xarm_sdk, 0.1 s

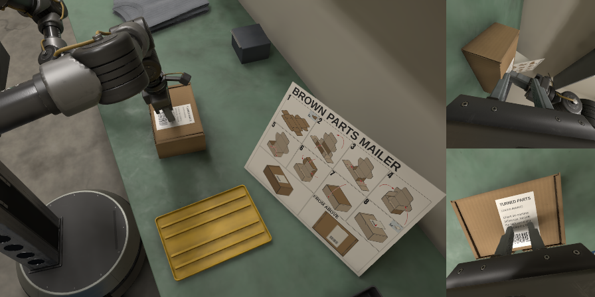R 520 19 100, 18 0 -98, 2 -100 0, 30. L 439 133 129, 86 -49 -12, 14 0 99, 45. Base. Camera 520 -661 899, 13 54 -83, 97 -23 0
right.set_servo_cartesian([519.7, 18.9, 99.8, -180.0, -10.2, 0.9])
right.set_gripper_position(234)
left.set_servo_cartesian([439.1, 133.0, 129.4, 97.1, 3.9, 61.0])
left.set_gripper_position(349)
base.move(0.0, 0.0, 0.0)

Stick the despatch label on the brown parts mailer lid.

right.set_servo_cartesian([518.2, 19.1, 87.3, -180.1, -10.0, 0.9])
left.set_servo_cartesian([439.3, 133.1, 129.3, 97.1, 4.0, 61.0])
